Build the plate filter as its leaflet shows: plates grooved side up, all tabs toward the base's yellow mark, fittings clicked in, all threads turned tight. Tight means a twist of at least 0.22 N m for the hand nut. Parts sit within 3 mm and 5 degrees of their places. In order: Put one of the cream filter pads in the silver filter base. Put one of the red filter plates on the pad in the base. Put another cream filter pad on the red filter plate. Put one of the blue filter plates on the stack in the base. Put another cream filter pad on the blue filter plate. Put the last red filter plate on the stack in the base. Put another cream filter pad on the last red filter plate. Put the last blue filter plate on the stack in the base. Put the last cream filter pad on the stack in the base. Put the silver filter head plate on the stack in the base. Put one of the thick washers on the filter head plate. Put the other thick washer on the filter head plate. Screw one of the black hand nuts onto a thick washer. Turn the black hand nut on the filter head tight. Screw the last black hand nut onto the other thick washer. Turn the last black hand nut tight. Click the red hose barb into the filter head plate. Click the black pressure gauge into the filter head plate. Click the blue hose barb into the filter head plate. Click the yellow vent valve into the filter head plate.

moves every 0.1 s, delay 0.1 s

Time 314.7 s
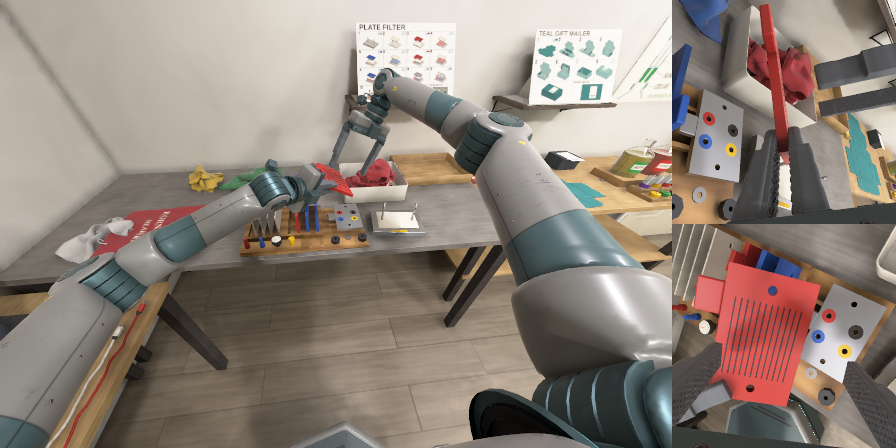C541 R504593425459590489584543535120e571544356 L495598407550540577549414512010e395590304 E482541

hold
L500499498501500499500
R500499498
hold
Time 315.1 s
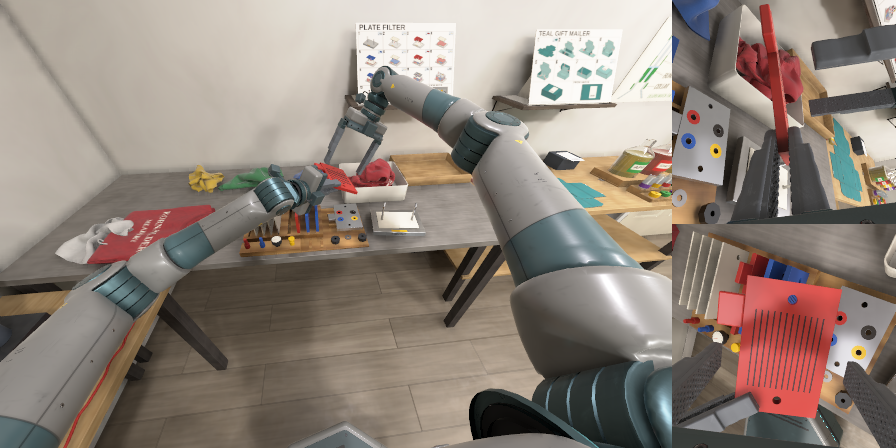C541 R501592425456589489585545529120e570544357 L497598407552536578544411511010e397594304 E482541

hold
hold
R500499498
R500499497
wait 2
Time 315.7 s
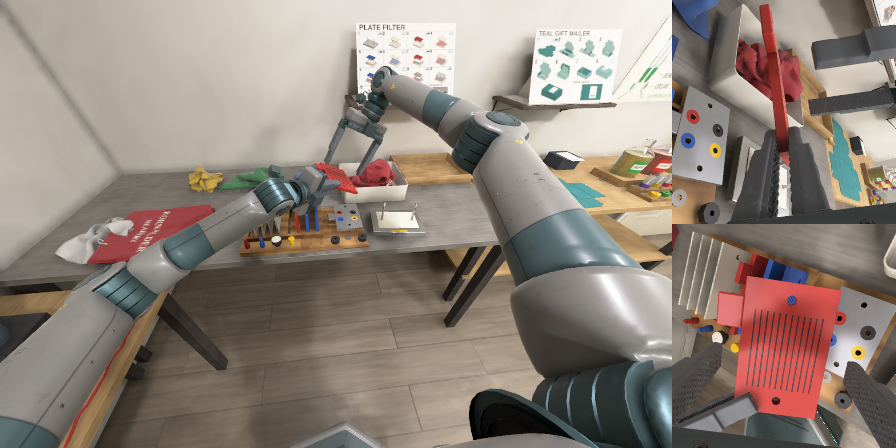C541 R502592425456589489584545529120e570544357 L497598407552535578544411511010e397594304 E482541

R500499498
hold
hold
R496505497
R492511496499500500500
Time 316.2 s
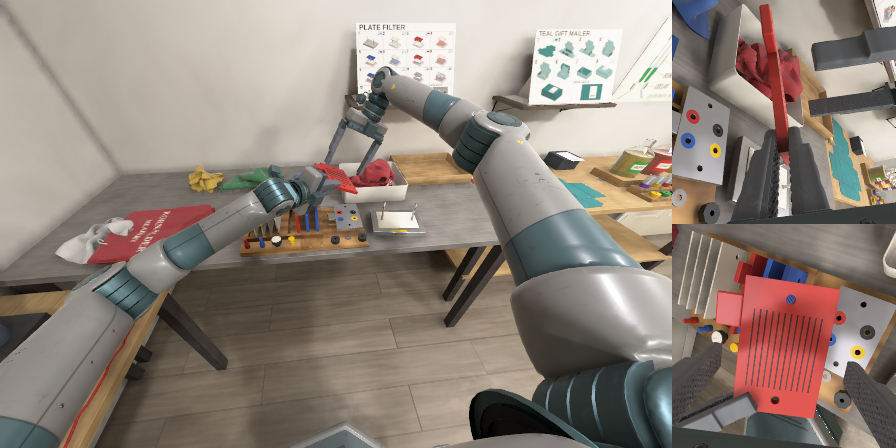C541 R502592425456589489584545529120e570544357 L497598407552535578544411511010e397594304 E482541

R488519495498500499500
R486523495
R489520496498500499500
R493513497499500500490
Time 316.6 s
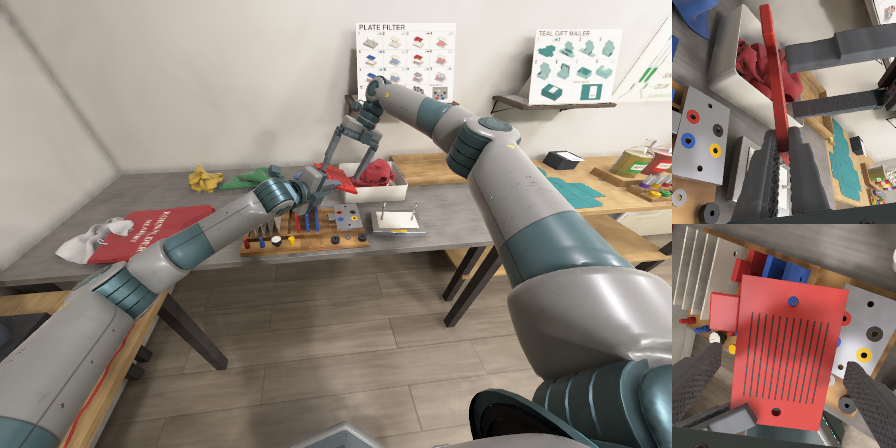C541 R498599424457589487585545529120e568547357 L497598407552535578544411511010e397594304 E482541

R496506497
hold
hold
R499499498500500500460
